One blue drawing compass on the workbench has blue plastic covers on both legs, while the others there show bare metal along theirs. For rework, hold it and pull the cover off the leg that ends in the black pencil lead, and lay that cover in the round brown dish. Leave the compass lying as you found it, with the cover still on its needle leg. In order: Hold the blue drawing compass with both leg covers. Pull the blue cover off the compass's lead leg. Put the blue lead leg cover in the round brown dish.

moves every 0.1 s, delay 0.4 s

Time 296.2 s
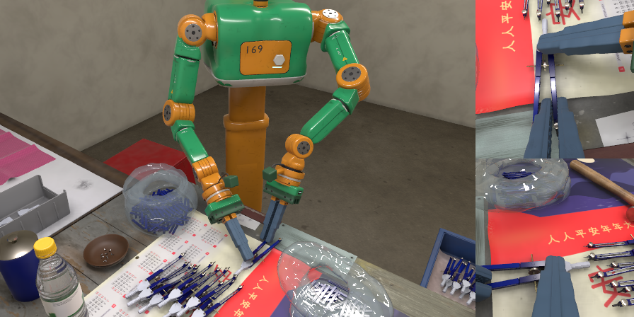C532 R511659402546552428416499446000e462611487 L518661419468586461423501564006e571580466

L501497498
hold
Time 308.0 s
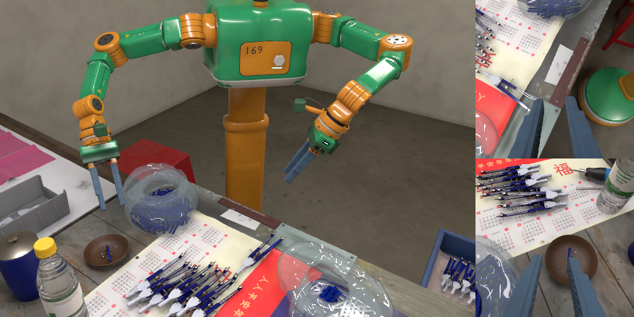C532 R432637420529576442410501457030e419571501 L530626435449586504508499600025e593562471

hold
hold
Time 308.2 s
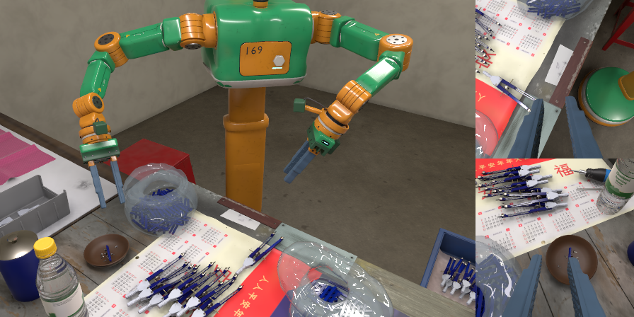C532 R432637420529576442410501457030e419571502 L530626435449586504508499600025e593562471

hold
hold
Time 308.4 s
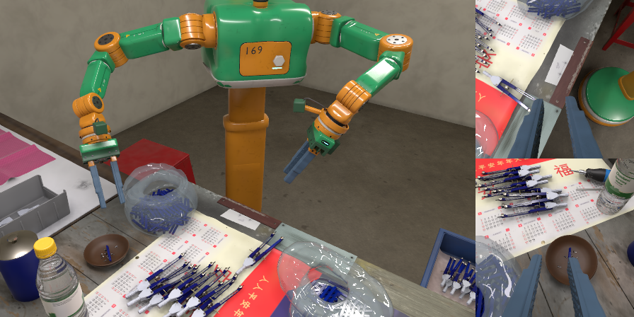C532 R432637420529576442410501457030e419571502 L530626435449586504508499600025e593562471

hold
hold
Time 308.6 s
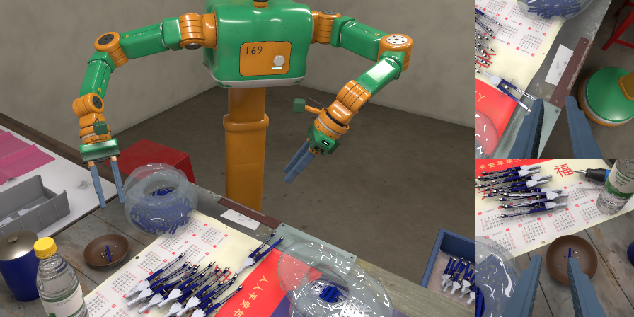C532 R432637420529576442410501457030e419571502 L530626435449586504508500600025e593562471

hold
hold
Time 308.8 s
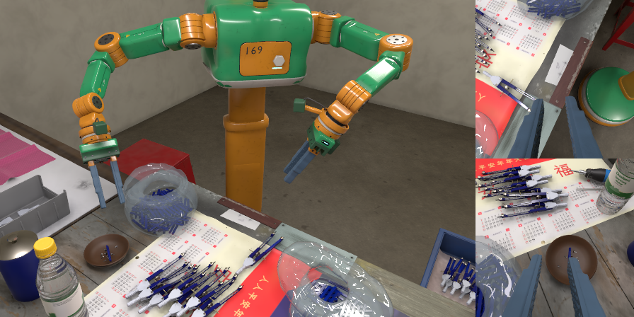C532 R432637420529576441410501457030e419571502 L530626435449586504508500600025e593562471

hold
hold
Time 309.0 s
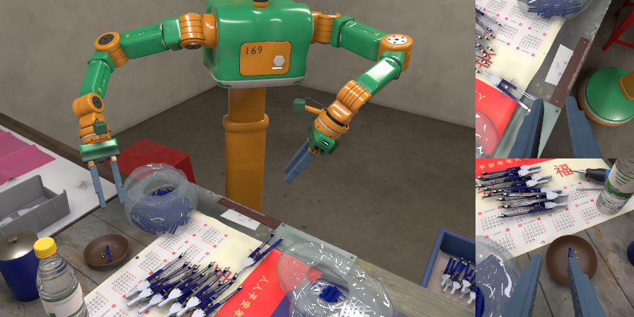C532 R432637420529576442410501457030e419571502 L530626435449586504508500600025e593562471

done
